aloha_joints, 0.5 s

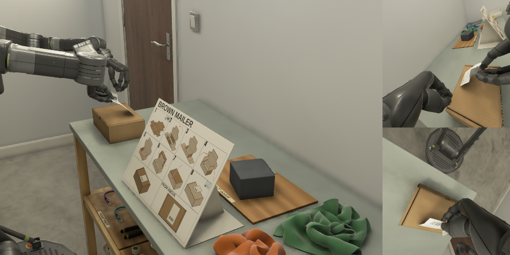R joints 78 20 -90 102 63 -77 -83, 465 0 975, 79 0 -62, -59 28 -76, 0, tips 15 44 124, 22 54 125, 4 49 124, -12 47 122, -27 49 109. L joints 59 40 -64 85 87 -50 -7, 535 106 971, -9 -28 -96, -71 69 -14, 0, tips 14 -40 124, 22 -49 125, 4 -50 125, -13 -51 122, -28 -53 109. Torso joints 378. Base. Camera -1 -1683 1571, 41 83 -39, 90 -45 -1
[1.037, 0.698, -1.116, 1.492, 1.513, -0.865, -0.126, 0.00, 0.014, -0.040, 0.124, 0.022, -0.049, 0.125, 0.004, -0.050, 0.125, -0.013, -0.051, 0.122, -0.028, -0.053, 0.109, 1.357, 0.341, -1.577, 1.789, 1.095, -1.339, -1.450, 0.00, 0.015, 0.044, 0.124, 0.022, 0.054, 0.125, 0.004, 0.049, 0.124, -0.012, 0.047, 0.122, -0.027, 0.049, 0.109, 0.378, 0.000, 0.000, 0.000]

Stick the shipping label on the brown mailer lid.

[1.037, 0.698, -1.116, 1.491, 1.513, -0.865, -0.126, 0.00, 0.014, -0.043, 0.122, 0.022, -0.051, 0.125, 0.004, -0.049, 0.124, -0.013, -0.051, 0.122, -0.028, -0.053, 0.109, 1.274, 0.343, -1.636, 1.801, 0.988, -1.287, -1.405, 0.00, 0.015, 0.048, 0.123, 0.021, 0.049, 0.123, 0.004, 0.047, 0.123, -0.012, 0.047, 0.122, -0.027, 0.050, 0.109, 0.378, 0.000, 0.000, 0.000]
